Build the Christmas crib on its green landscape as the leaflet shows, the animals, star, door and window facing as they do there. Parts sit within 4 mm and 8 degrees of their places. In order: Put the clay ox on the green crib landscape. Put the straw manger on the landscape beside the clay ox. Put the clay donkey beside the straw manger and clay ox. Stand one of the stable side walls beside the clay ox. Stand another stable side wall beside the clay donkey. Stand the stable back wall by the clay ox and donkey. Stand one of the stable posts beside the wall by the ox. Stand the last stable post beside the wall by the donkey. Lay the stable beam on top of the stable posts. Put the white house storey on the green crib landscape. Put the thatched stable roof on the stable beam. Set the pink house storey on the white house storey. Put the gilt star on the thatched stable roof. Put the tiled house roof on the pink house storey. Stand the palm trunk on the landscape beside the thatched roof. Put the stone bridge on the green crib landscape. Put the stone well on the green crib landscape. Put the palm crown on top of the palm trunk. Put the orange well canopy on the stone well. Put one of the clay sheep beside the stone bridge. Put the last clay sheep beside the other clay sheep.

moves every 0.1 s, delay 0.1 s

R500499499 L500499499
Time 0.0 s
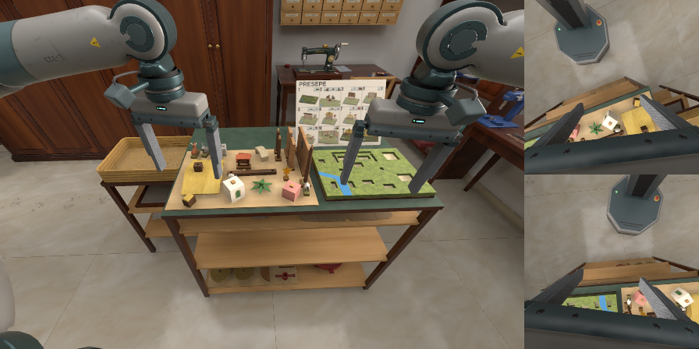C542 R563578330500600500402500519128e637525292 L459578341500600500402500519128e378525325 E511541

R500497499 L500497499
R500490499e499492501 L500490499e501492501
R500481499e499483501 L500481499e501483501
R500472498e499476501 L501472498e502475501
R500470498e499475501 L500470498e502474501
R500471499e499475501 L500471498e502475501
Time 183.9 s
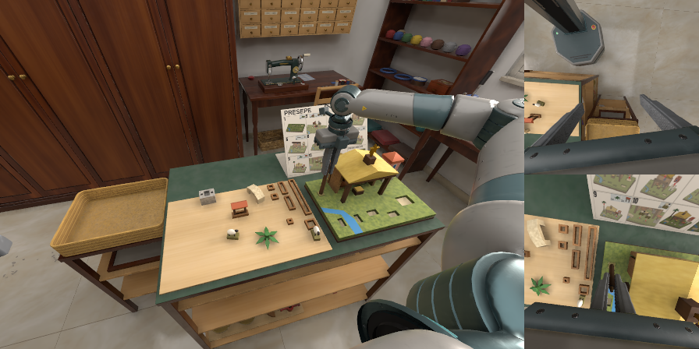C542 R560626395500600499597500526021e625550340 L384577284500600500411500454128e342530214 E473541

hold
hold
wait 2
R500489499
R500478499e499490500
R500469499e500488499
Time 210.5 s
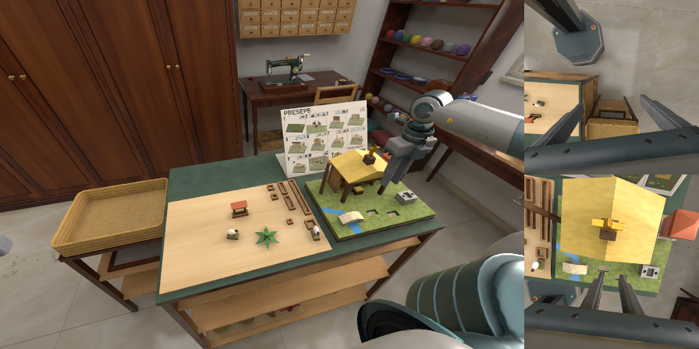C542 R603621376501600500596499527032e650556306 L384577284500600500411500454128e342530214 E473541

R435491480500499501500
R435494480499499501500
R434496480499499501500
R434498480499499501500
R434500480e471488541 Le500500501
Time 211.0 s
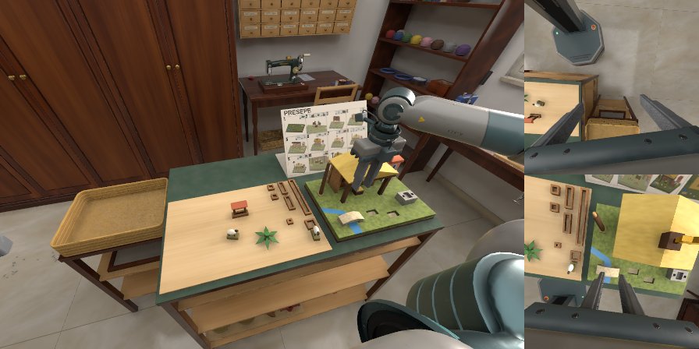C542 R575618368501600500596499528032e642553320 L384577284500600500411500454128e342530214 E473541

R435503480500499501500e466485543
R436505480
R436508480500499501500
R436510480499498501500
R437514480
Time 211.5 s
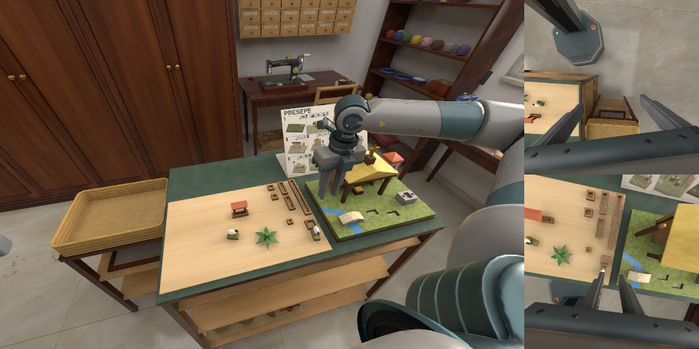C542 R546621360501600500595499530032e625548339 L384577284500600500411500454128e342530214 E473541

R438516481
R443519482e446499538
R448520483500499501500e448501533
R456521485e451504527
R462522488
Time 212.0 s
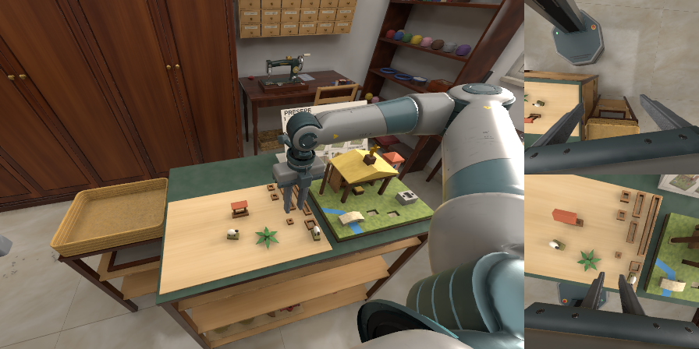C542 R521629352501600499595499531032e602547356 L384577284500600500411500454128e342530213 E473541

R468522490
R474523492
R478524493
R483526494
R487526495
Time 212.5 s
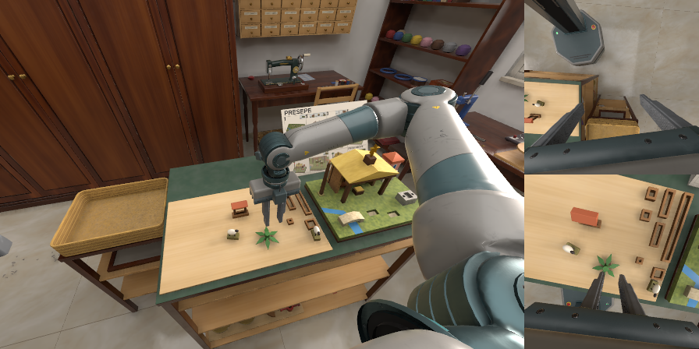C542 R508639348501600499595499532032e589553362 L384577284500600500411500454128e342530213 E473541

R492524497
R497516498
hold
hold
hold
